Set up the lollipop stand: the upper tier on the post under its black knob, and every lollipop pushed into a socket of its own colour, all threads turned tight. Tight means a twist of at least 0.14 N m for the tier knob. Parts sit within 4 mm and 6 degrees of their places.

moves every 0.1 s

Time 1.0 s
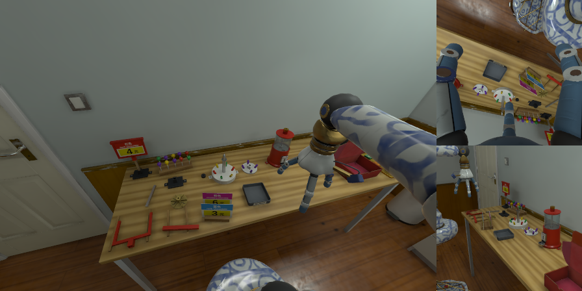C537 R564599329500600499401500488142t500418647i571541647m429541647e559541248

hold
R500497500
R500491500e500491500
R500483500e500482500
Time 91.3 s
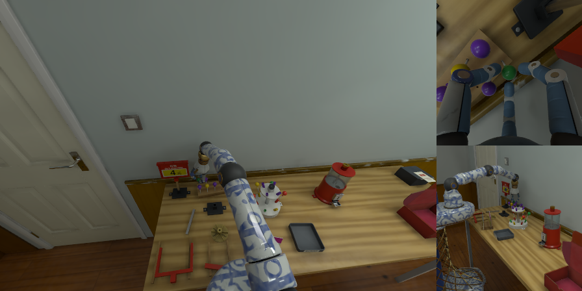C537 R468690415476597500454488588030t500478647i521512646m480512647e511602342

Rt500504500m504498500
Ri496498500m504498500
Rt500501500i499499500m501500500
Rt500506498i494496498m507496497
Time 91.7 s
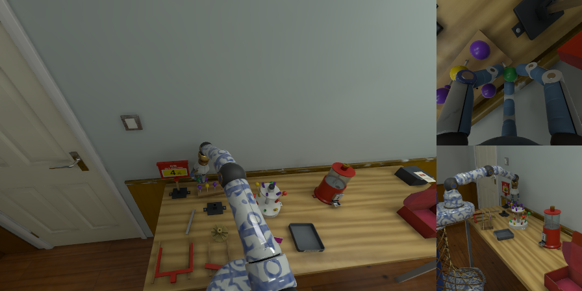C537 R467690415475597500454488588023t500481647i518510646m483510647e510603342

R500499500t500512495i487493494m514492493
R500493500t500514493i484491491m517490490
R500485500t500511495i487492493m513493493
R500479500t500508496i490494495m510494495
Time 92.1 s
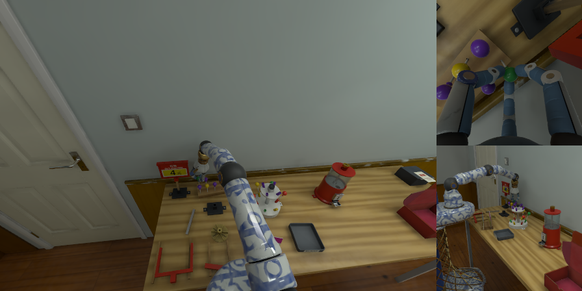C537 R467687415475597500454488588018t500484646i516509646m485508646e511601342

R500477500t500506497i492495496m509495496
R500480500m508496496
R500484500i493496496m508496496
R500491500t500506497
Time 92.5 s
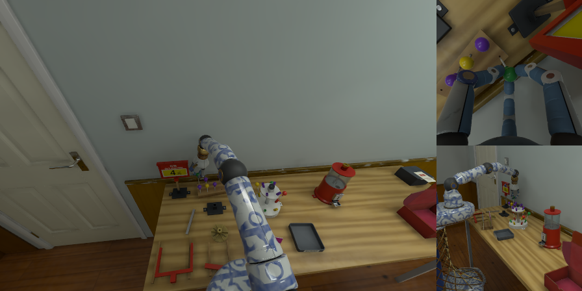C537 R467679415475597500454488588019t500484646i516510646m485509646e511597341

hold
R500500500t500507497i491494496m509495495
Rt500508496i489493495m511494494
R500498500t500509496i488493494m512493494
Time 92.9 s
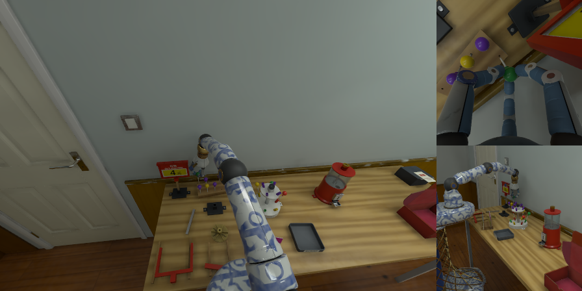C537 R467678415475597500454488588019t500484646i517509645m485509646e511596341

R503487500501498499500
R508475499502495499500m511494494
R520467499502492498500
R531464498502491498500
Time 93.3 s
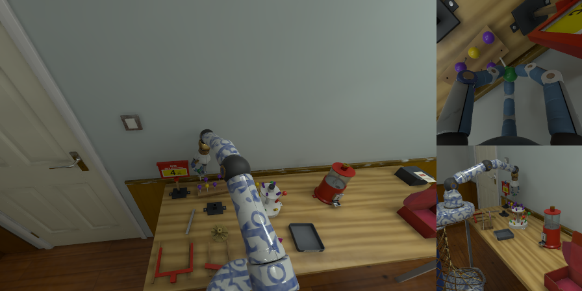C537 R472669415477597501448487584019t500484646i516509645m485508646e513590339

R539467498503491498500
R544471497503491498500i489493495
R546474494502491498500
R545475489502491497500
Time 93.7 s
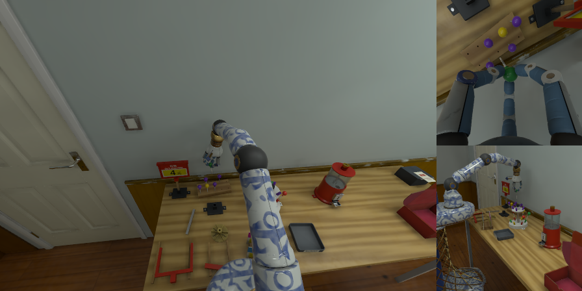C537 R490656414479598503437484576019t500484646i516509646m485508646e524577334

R543475482502491497500
R540474477502490498500t500508497i490494495m510495495
R537474473502490498500
R535475469502491497500
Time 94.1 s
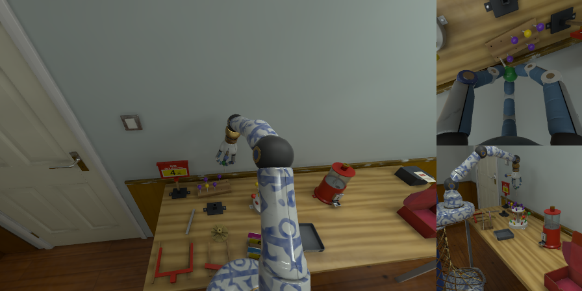C537 R508644404481598504426483565019t500484646i516509646m485508646e534562323

R533475466502491497500t500507497i491495496m509496496
R531475464501491497500t500506497i492495496m508496496
R529476463501491497500i493496497m507497497
R528477462501491498500t500505498i494496497m506497497
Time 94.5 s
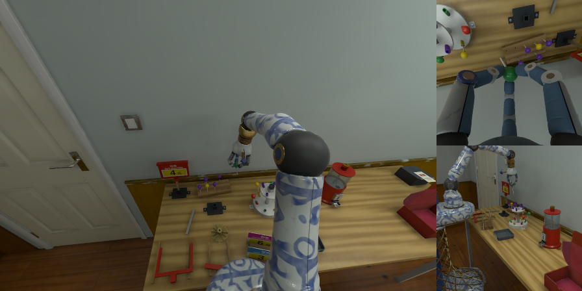C537 R522634389484599506417484553019t500484646i517509646m485509646e539548306

R527476461501492498500
R527476461501492497500i493495497m507497497
R528478461501491497500
R529480461501490497500
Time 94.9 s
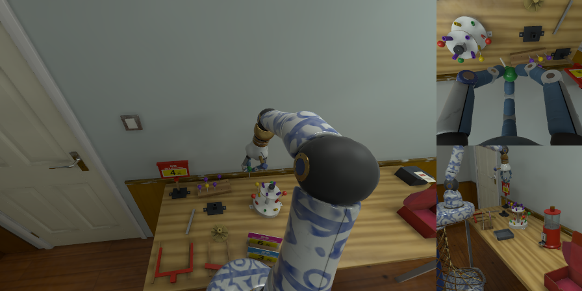C537 R534623372487599508410485542019t500483646i517509646m485509646e539540288

R531487461501488497500
R532497462502486496500
R531513468502485496500t500505498i494497497m505497497
R528529477502484495500
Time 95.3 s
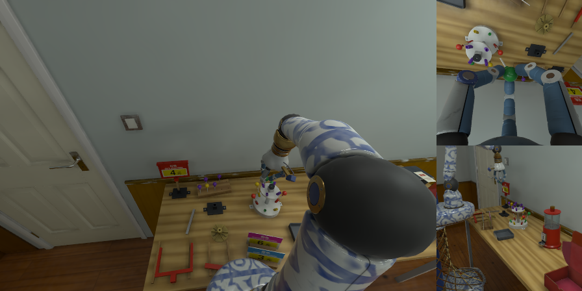C537 R548623356490599510403488522019t500483646i517509646m485509646e536537274

R521542489502486495500
R514548498502488496500i493496497m506497497
R509550505501490496500t500506497i492495496m508496496
R506551508501491497500t500507497i491494496m509496496
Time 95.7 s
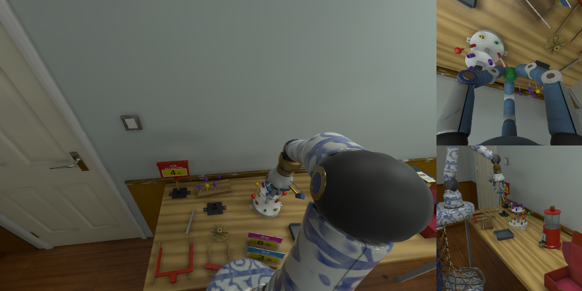C537 R555643354494599511400493503019t500484646i517510646m485509646e539538279

R504552510502491497500
R504552511502491497500t500507497i490494495m509495496
R504551511502492497500
R504548510502492497500
